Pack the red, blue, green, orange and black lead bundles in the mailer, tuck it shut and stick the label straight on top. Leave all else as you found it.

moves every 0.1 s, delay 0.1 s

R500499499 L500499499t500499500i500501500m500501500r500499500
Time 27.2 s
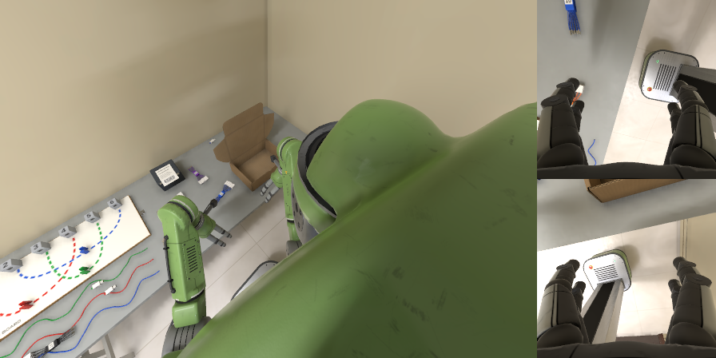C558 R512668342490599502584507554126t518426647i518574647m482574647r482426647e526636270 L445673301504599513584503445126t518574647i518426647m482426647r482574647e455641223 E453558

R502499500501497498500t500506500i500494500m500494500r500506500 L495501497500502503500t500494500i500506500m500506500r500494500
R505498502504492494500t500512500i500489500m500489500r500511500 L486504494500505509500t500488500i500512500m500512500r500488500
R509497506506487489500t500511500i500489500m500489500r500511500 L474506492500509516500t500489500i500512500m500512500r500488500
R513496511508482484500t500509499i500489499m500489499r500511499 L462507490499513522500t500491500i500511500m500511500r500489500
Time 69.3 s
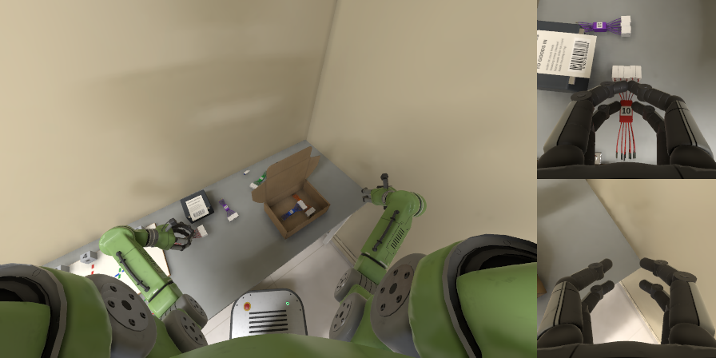C554 R618670359516575564597478501037t518473646i518527647m482527647r482473646e560640260 L418687315548581534558500419000t518507642i518496641m482485646r482515646e446644245 E497553

Lt500498499i500504498m500517492r500482492
Lt500505502i500494503m500507497r500492497
Lt500509503i500489504m500502499r500498499
Lt500507503i500490504
Lt500497499i500503498m500513495r500487495
Lt500486494i500519491m500525489r500475489
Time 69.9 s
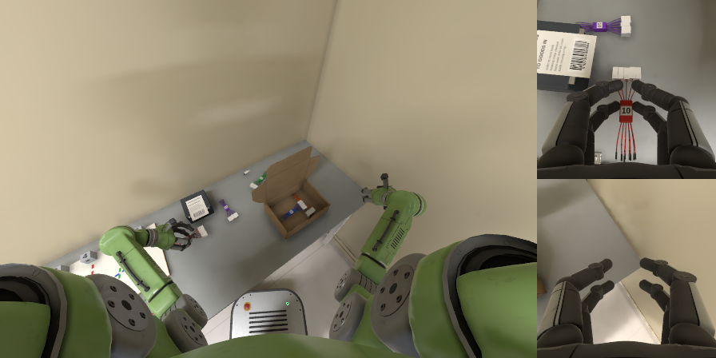C554 R618670359516575564597478501037t518473646i518527647m482527647r482473646e560640260 L418687315548581534558500419010t518514645i518487644m482484646r482516646e446644245 E497553

Lt500481490i500525486m500530484r500470484
Lt500487493i500518490
Lt500494497i500508496m500522490r500478490
Lt500501500i500499501m500513495r500487495
Lt500508504i500489505m500502500r500497500
Lt500508503r500498499
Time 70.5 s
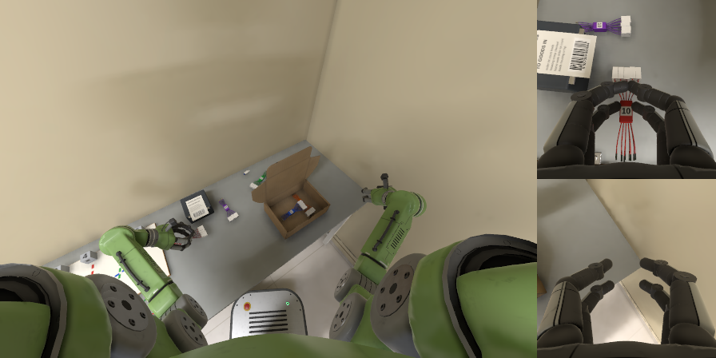C554 R618670359516575564597478501037t518473646i518527647m482527647r482473646e560640260 L418687315548581534558500419000t518508642i518495641m482485645r482515646e446644245 E497553

Lt500503502i500495502m500507498r500493498
Lt500491496i500512494m500519492r500481492
Lt500481490i500525486m500530484r500470484
Lt500483491i500523487m500530484r500470484
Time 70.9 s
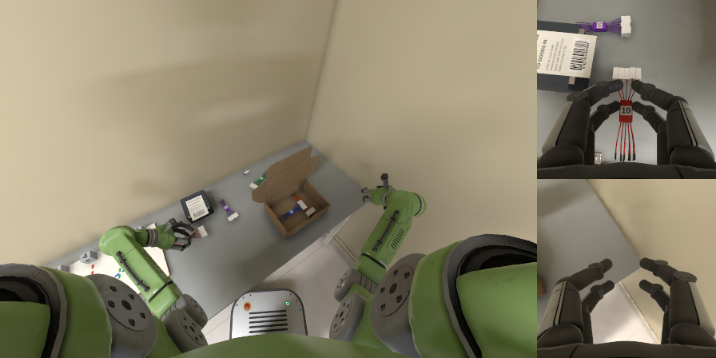C554 R618670359516575564597478501037t518473646i518527647m482527647r482473646e560640260 L418687315548581534558500419000t518508643i518493642m482485646r482515646e446644245 E497553

Lt500491495i500513493m500527486r500473486
Lt500498499i500504499m500518493r500483493
L504499500t500505502i500494503m500508497r500492497
L510497501t500509503i500489504m500502499r500498499
L522495503i500490504
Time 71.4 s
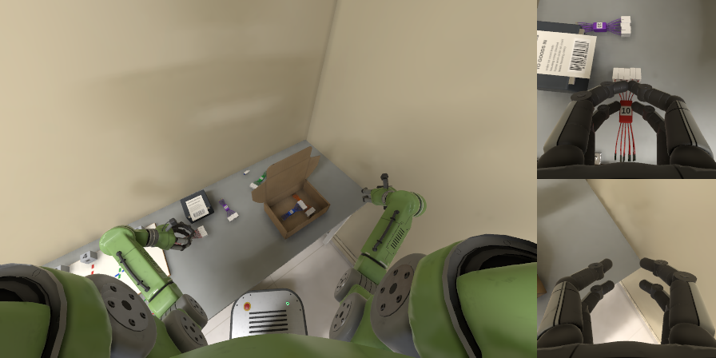C554 R618670359516575564597478501037t518473646i518527647m482527647r482473646e560640260 L419687316548581534558500419000t518509643i518494642m482484646r482516646e448644244 E497553

L533493506499500500500t500499500i500501500m500511496r500490496
L542491507499500499500t500487495i500517492m500523490r500478490
L548489508t500481491i500526486m500530484r500470484
L550489509500501499500i500520489r500470485
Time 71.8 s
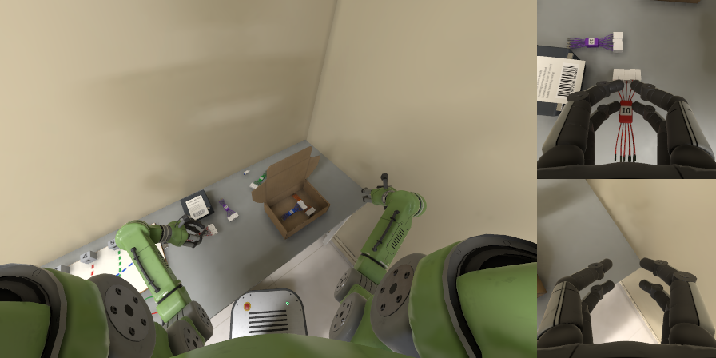C554 R618670359516575564597478501037t518473646i518527647m482527647r482473646e560640260 L435683319548581533558499419000t518507643i518495641m482485645r482516645e453644238 E497553

L551490509t500493496i500510495m500524489r500476489
L551490509499500498500t500499500i500501500m500514495r500485495
L551490508t500507503i500491504m500504499r500495499
L551490507499501498500t500508503i500489504m500502499r500498499
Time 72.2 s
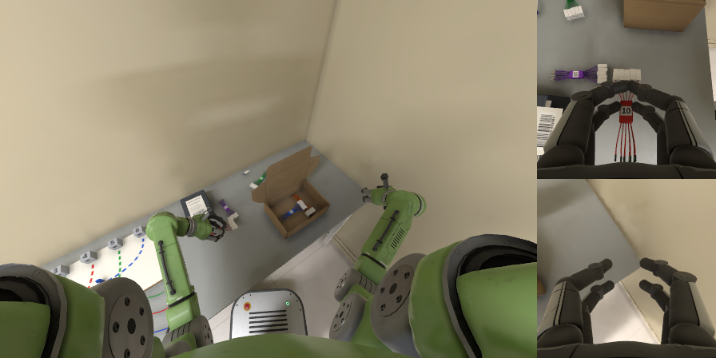C554 R618670359516575564597478501037t518473646i518527647m482527647r482473646e560640260 L454680323548582532558498418000t518507642i518496641m482485646r482515645e454643233 E497553

L551490507499501498500t500506502i500492503m500504499r500496499
L550491507499500498500t500493497i500508496m500517493r500483493
L548491506499500497500t500483492i500523488m500528486r500472486
L548491506t500482491i500524486m500530484r500470484
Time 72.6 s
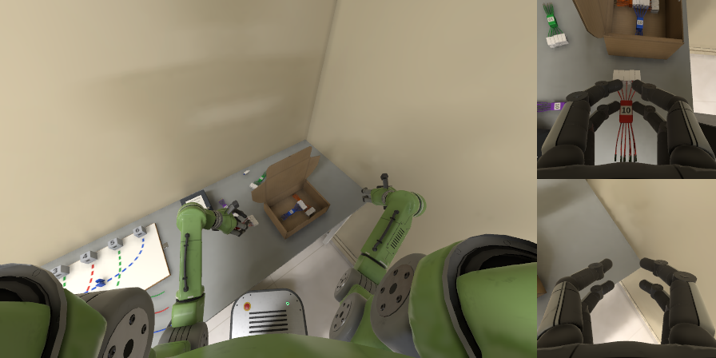C554 R618670359516575564597478501037t518473646i518527647m482527647r482473646e560640260 L480675327550581530557495418002t518510643i518492643m482485646r482516646e451643234 E497553

L549491506499501498500t500489494i500516491m500528485r500471485
L550492509499501498500t500497498i500505497m500519491r500481491
L549495513499501498500t500504502i500496503m500510497r500490497
L548498518499501498500t500509503i500488505m500502500r500498500
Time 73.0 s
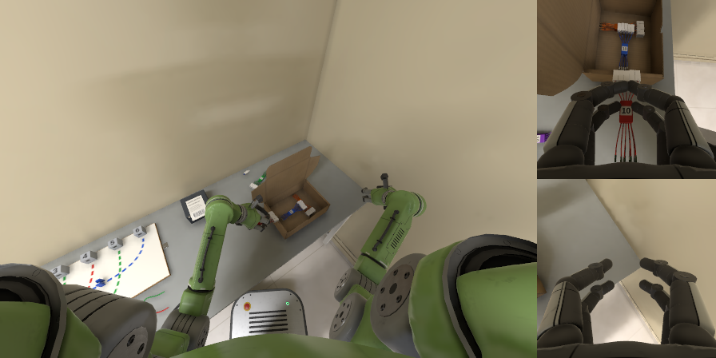C554 R618670359516575564597478501037t518473646i518527647m482527647r482473646e560640260 L502672331552581528556492418000t518507642i518496641m482485645r482515645e451642243 E497553

L547500522498501498500i500489504
L546502526t500499500i500500499m500510496r500489496
L544503528499500498500t500487495i500517492m500523490r500477490
L541503526499501498500t500481491i500526486m500530484r500469484
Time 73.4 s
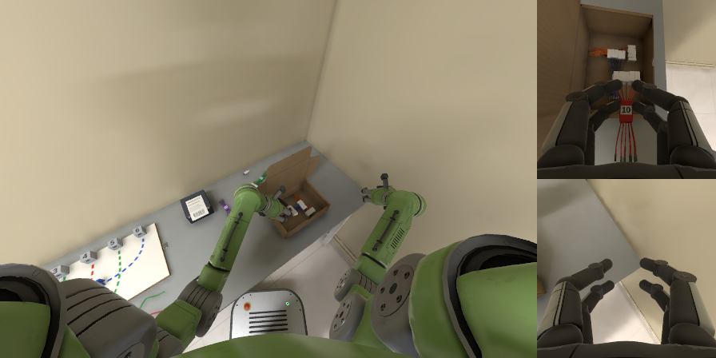C554 R618670359516575564597478501037t518473646i518527647m482527647r482473646e560640260 L522673341554581525555489417008t518512644i518489644m482484646r482516646e459640259 E497553

L536502523499501499500i500520489m500530484r500470484
L527502518t500493496i500510495m500524488r500476488
L517501512500500499500t500500499i500501500m500515494r500486494
L508500506t500507502i500491504m500505498r500496498
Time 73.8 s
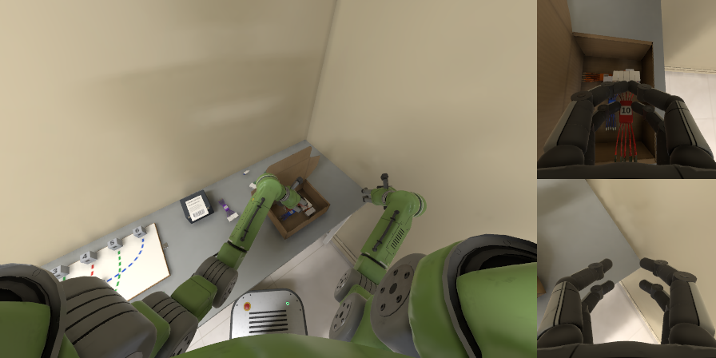C554 R617670359516575564597478501037t518473646i518527647m482527647r482473646e559640260 L537675350555581523554486417000t518507642i518496641m482485646r482515646e466637269 E497553

L502499502t500508503i500489505m500502499r500498499
Lt500505502i500491503m500504498r500496498
Lt500494498i500508496m500517493r500483493
Lt500483492i500523488m500528486r500472486
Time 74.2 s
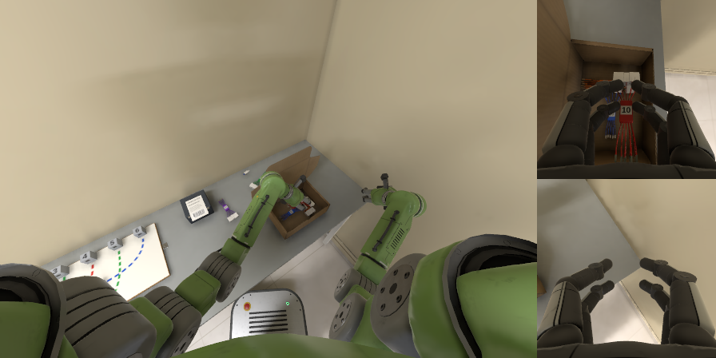C554 R617670359516575564597478501037t518473646i518527647m482527647r482473646e559640260 L538675351555580523554486417011t518514645i518487645m482484646r482516646e467637270 E497553

L499499499t500482492i500525487m500530485r500470485
Lt500489494i500516491m500529485
Lt500496498i500506497m500520491r500480491
Lt500503501i500497502m500510496r500489496
Lt500509503i500488505m500502500r500498500
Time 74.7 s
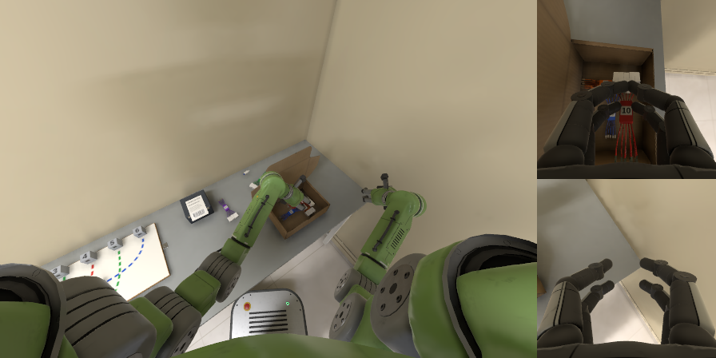C554 R617670359516575564597478501037t518473646i518527647m482527647r482473646e559640260 L538675351555580523554486417000t518507642i518496641m482485645r482515646e467637270 E497553

hold
L499502499t500502501i500496502m500507498r500493498
L499509499t500490496i500513494m500519492r500481492
L499518499t500481491i500526486m500530484r500470484
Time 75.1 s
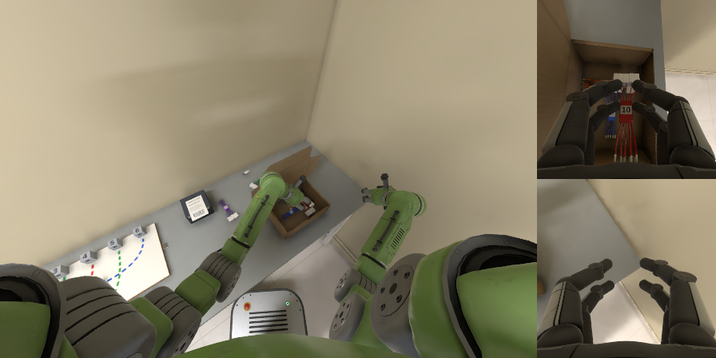C554 R617670359516575564597478501037t518473646i518527647m482527647r482473646e560640260 L538675351555580523554486417012t518515645i518486645m482484646r482516646e467637270 E497553

L498527499i500523487m500530484r500470484
L498530499t500491495i500513492m500527486r500473486
L499525499t500498499i500504498m500517492r500482492
L499519499t500505502i500494503m500508497r500492497
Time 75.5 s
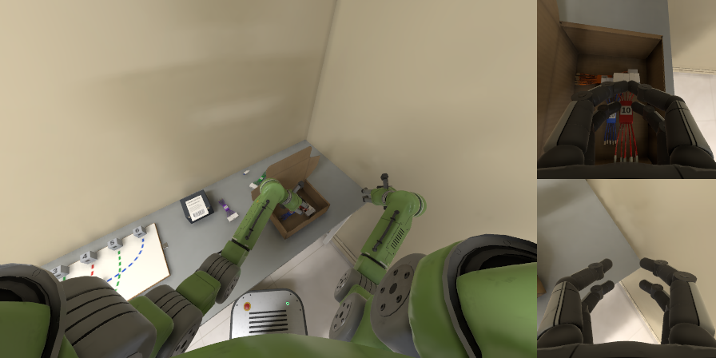C554 R617670359516575564597478501037t518473646i518527647m482527647r482473646e559640260 L538687351555580522554486417000t518507642i518496641m482485645r482515646e466638269 E497553

L499516499t500509503i500489504m500502499r500498499
L499514499i500490504
L499509499t500497499i500503498m500513495r500487495
L499505499t500494498i500507497
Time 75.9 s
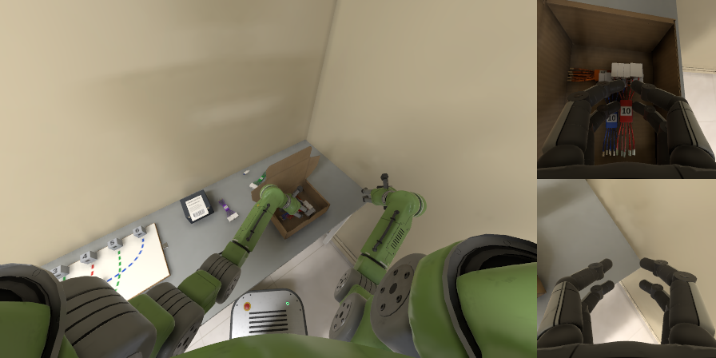C554 R617670359516575564597478501037t518473646i518527647m482527647r482473646e559640260 L538694351555580523554486417012t518515645i518487645m482484646r482517646e466639269 E497553

Lt500501500i500500499m500505498r500495498
Lt500512503i500487504m500495501r500505501
Lt500516504i500482505m500491501r500509501
Lt500511502m500490501r500509501
